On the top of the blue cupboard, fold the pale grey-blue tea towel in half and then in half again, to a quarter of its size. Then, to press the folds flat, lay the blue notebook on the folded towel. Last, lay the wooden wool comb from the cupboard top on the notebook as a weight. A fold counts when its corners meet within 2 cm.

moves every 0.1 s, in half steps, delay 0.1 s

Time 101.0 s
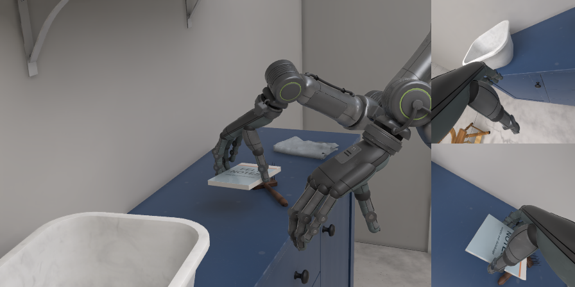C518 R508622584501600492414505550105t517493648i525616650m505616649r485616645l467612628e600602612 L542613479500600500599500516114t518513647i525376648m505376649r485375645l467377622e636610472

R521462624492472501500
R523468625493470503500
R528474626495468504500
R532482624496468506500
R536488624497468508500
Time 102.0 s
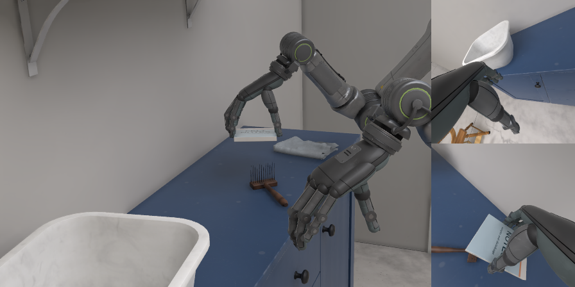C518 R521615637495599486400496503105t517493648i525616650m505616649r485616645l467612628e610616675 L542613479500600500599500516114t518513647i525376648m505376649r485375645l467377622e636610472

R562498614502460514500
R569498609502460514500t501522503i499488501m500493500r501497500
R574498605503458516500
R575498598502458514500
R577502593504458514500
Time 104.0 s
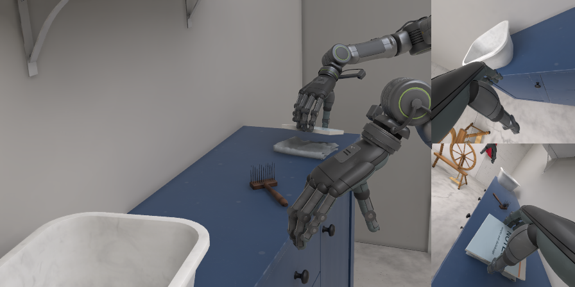C518 R570631686482596481446474420105t518493648i525615649m505616649r485616645l467612628e670577749 L542613479500600500599500516114t518513647i525376648m505376649r485375645l467377622e635610472

hold
hold
R501496497
R500496496
hold
hold
R503496497t498522503r500497500
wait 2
R501508497
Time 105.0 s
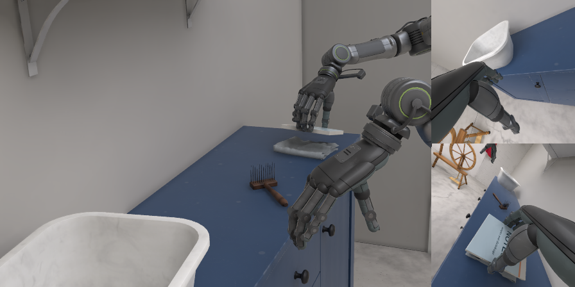C518 R570631686482597481446474420105t517493648i525615649m505616649r485616645l467612628e669577749 L542613479500600500599500516114t518513647i525376648m505376649r485375645l467377622e635610472

R500520496
R498528496
R498528496
R498524495
R497520493
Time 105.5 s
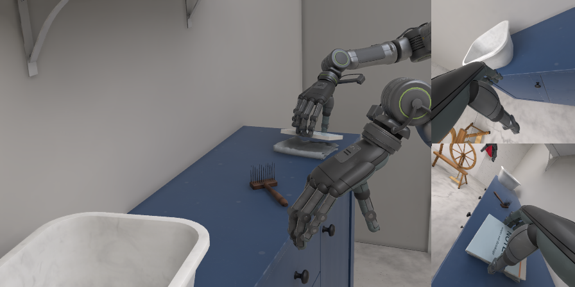C518 R570635685482597481446474420105t517493648i525615649m505616649r485616645l467612628e670583746 L542613479500600500599500516114t518513647i525376648m505376649r485375645l467377622e635610472

R498518495
R498516495
R499510494504500498500
R499506494506500495500
R499504492511500491500
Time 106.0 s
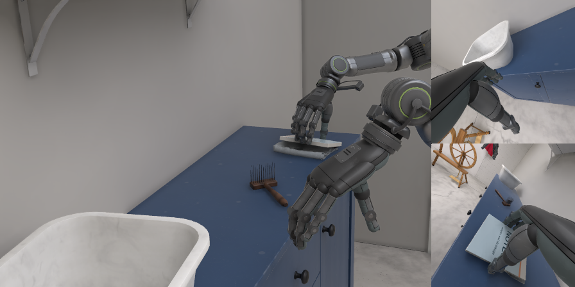C518 R569640684482597482446475420105t517493648i525615649m505616649r485616645l467612628e669589742 L542613479500600500599500516114t518513647i525376648m505376649r485375645l467377622e635610472

R497506493512498488500t501522503r500496501
R494506492514498487500
R497506493516500486500
R497506493516500486500
R498504495515500489500t499522503r500498500
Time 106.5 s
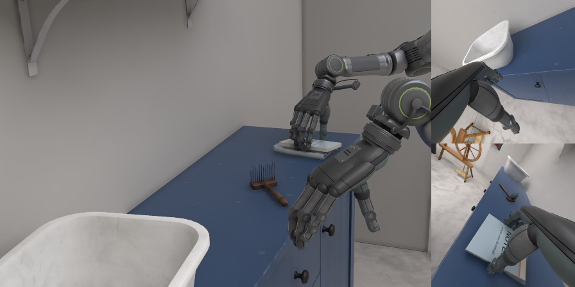C518 R568642683491599490445487418105t518492648i525615649m505616649r485615645l467612628e664593739 L542613479500600500599500516114t518513647i525376648m505376649r485375645l467377622e635610472

R498504496509500491500
R500502496506500495500t501522503
R501500497505500496500
hold
hold
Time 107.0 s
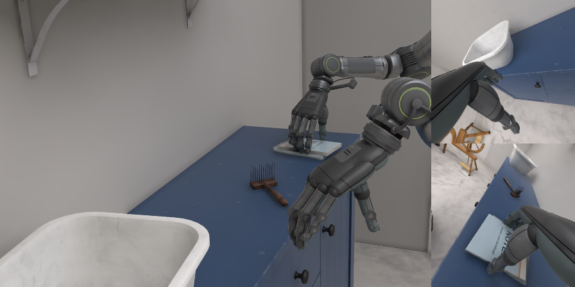C518 R568644683498600498444497417105t518493648i525615649m505616649r485616645l467612628e659597736 L542613479500600500599500516114t518513647i525376648m505376649r485375645l467377622e635610472

hold
R502500499t500522503l501499501
R502502499501500497500t500514502i500495501m500499500r500502500l500504499
Rt500499499i500506499m500508499r500510498l500512494
R501498497t500488495i500513496m500513497r500512498l500515492
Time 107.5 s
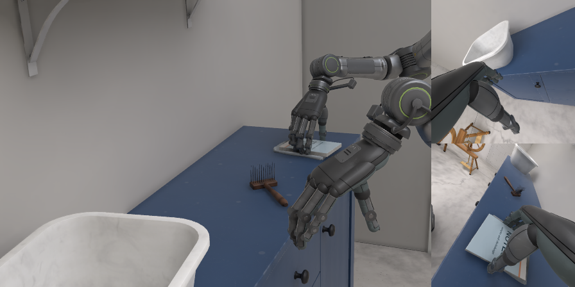C518 R568644683499600499444499417107t518493648i525618649m505619649r485619644l467615626e659597736 L542613479500600500599500516114t518513647i525376648m505376649r485375645l467377622e635610472

R501484497t500487495i500513496m500513497r500512497
R500468496m500508498l499508495
R500446496i500503499
R499430492t499500500
R498422490l499503498
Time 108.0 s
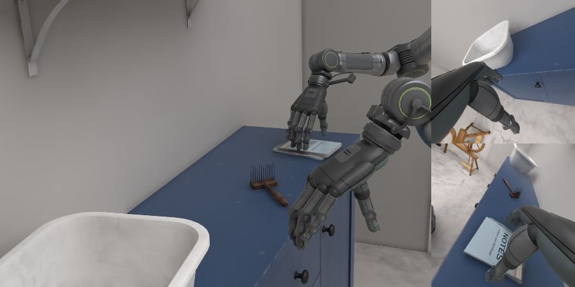C518 R567638682499600499444499417114t518481643i525630645m505631646r485631642l467626620e657594737 L542613479500600500599500516114t518513647i525376648m505376649r485375645l467377622e635610472

R498424490
R499438492
R499454492t501500500
R502474495l500501499
R503486497
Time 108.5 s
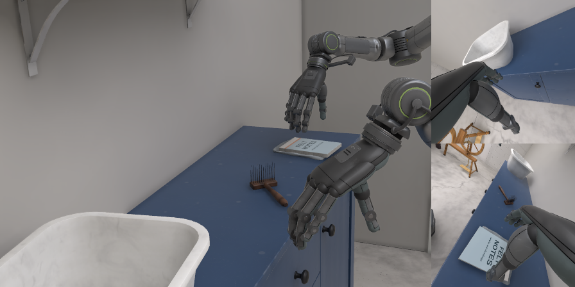C518 R566625681499600499444499417114t518482644i525630645m505631646r485631642l466628619e653584743 L542613479500600500599500516114t518513647i525376648m505376649r485375645l467377622e635610472

Rl500502499
hold
R502498499
Rl500500499
Ri499499501m500491501r500498500l500499500
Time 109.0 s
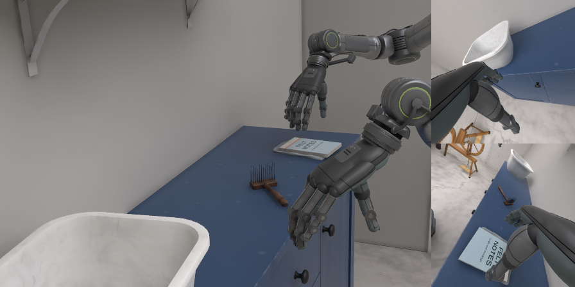C518 R566624681499600499444499417114t518482644i525630645m505631646r485631642l466629618e652583743 L542613479500600500599500516114t518513647i525376648m505376649r485375645l467377622e635610472

Rt500502502i497497502m500463496r500474502l501490505
Rt500504503i495495503m501435474r501436486l504455509
Rt500505503i495495502m502435448r502426456l508424485
Ri496496501m502462454r503448440l507432452
Rr502481454l506465449
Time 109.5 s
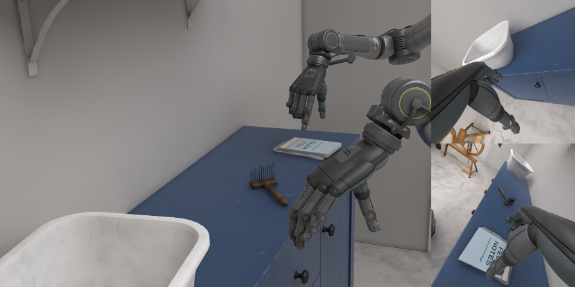C518 R566624681499600499444499417086t518486647i519624648m507554600r487551601l474551604e653583743 L542613479500600500599500516114t518513647i525376648m505376649r485375645l467377622e635610472

Rm501497492
Rm500499493
Rr500500498l501500498
Rm500500497l501500498
Rr500500499
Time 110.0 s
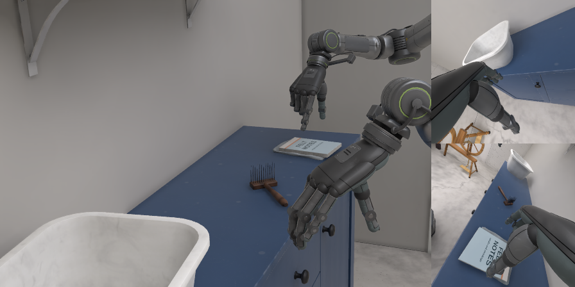C518 R566624681499600499444499417083t518487647i518624648m507552589r488548579l475545574e653583743 L542613479500600500599500516114t518513647i525376648m505376649r485375645l467377622e635610472

R499494494t500507501i500493501l500501497
R494488481500504500500t500511501i500489501
R485480461500510500500t500513501i500488501
R472470438500516500500t499511500i500490500
R462462416500520500500t499511500i500490500
R454460402502524499500t500510500i500489498
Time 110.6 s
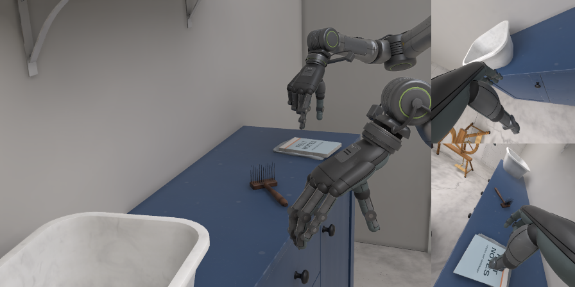C518 R562620672499600499437499422057t518504648i518607649m507552589r488548579l475546572e645590737 L542613479500600500599500516114t518513647i525376648m505376649r485375645l467377622e635610472

R451464391502526499500t500510496i500489492
R448472385500528500500t500511489i500490487
R448482383501528502500t500510484i501491484
R448488383501528502500t501508485i501491489
R448494383501528502500t502507490i502491494
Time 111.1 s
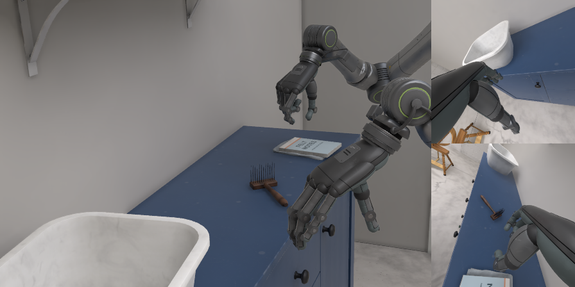C518 R550615648500600499423499437031t518521633i519588631m507552589r488548579l475546572e624610707 L542613479500600500599500516114t518513647i525376648m505376649r485375645l467377622e635610472

R448496383500530500500t502506495i501497498
R446502384502530499500t500503498i500497499
R447512386502528499500i500498500
R450526389503526501500t500501500
R452544394501526502500t501504500
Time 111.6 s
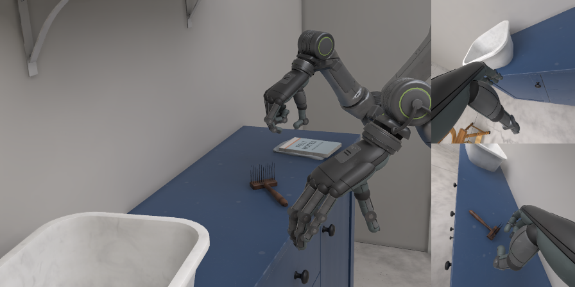C518 R538617622501600499411500455023t519526628i520583630m507552589r488548579l475546572e613621666 L542613479500600500599500516114t518513647i525376648m505376649r485375645l467377622e635610472

R457558403501524502500i501497499m500500499r500500499l500501499
R460564415501522502500t500499500i500499500m500499500
R465562428503518501500t500499500i500499500m500499500
R474550446503514501500t500501500i500501500m500500501
R484536464502510504500t500502500i500501500m500501500r500500501
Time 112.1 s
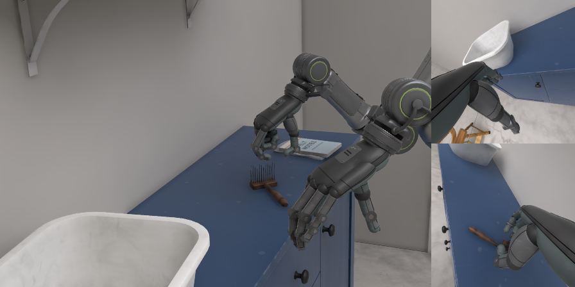C518 R530628605501600499405501469020t520528628i520581629m507551588r488548578l475547571e616624642 L542613479500600500599500516114t518513647i525376648m505376649r485375645l467377622e636610472

R492520482
R498510495
hold
hold
hold
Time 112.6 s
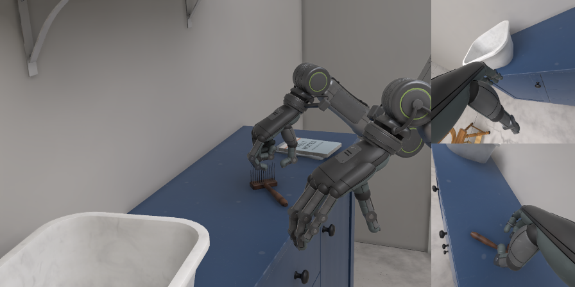C518 R528632601500600500404500472019t520530628i520582629m507552588r488548579l475547571e619624635 L542613479500600500599500516114t518513647i525376648m505376649r485375645l467377622e636610472

hold
hold
R502498505
R501500506
hold
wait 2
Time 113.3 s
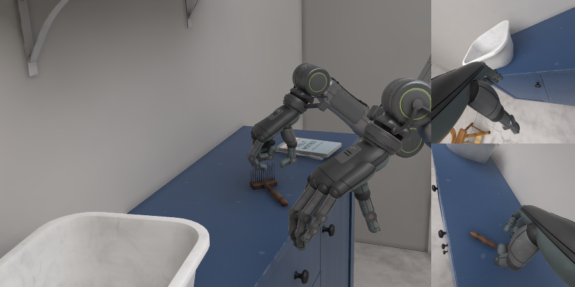C518 R528632602500600500404500472019t520530628i520582629m507552588r488548579l475547571e619624636 L542613479500600500599500516114t518513647i525376648m505376649r485375645l467377622e636610472

R503512503
R503530503
R503552503
R503564503
R503568503500502500500
R503562503
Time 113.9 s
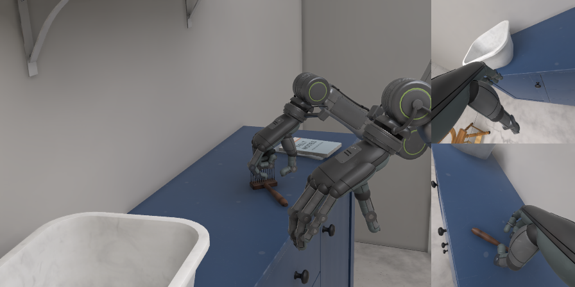C518 R528641602500600500404500472019t520530628i520582629m507552588r488548579l475547571e624627636 L542613479500600500599500516114t518513647i525376648m505376649r485375645l467377622e636610472

R501550502
R501538502
R501522502
Rl500499500
R503500501
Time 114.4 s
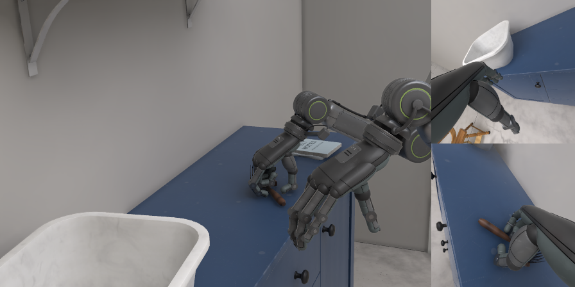C518 R528650602500600500404500473019t520530628i520582629m507552588r488548579l475547571e627629636 L542613479500600500599500516114t518513647i525376648m505376649r485375645l467377622e636610472

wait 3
Rt500501500i500499500
Rt500505500i500495500
hold
Ri500495500
Ri501495500
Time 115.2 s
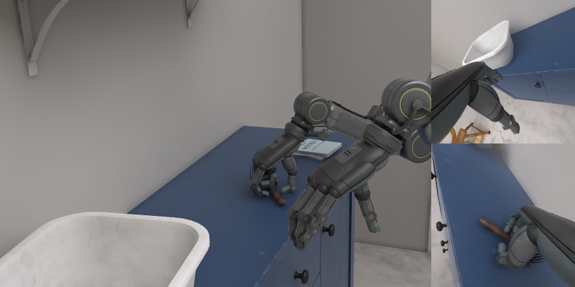C518 R528651602500600500404500473014t520534628i521578629m507552588r488548579l474546571e627629636 L542613479500600500599500516114t518513647i525376648m505376649r485375645l467377622e636610472

hold
Rt501502500i500500501
Rt501503500
Ri499502500
Rt500503500
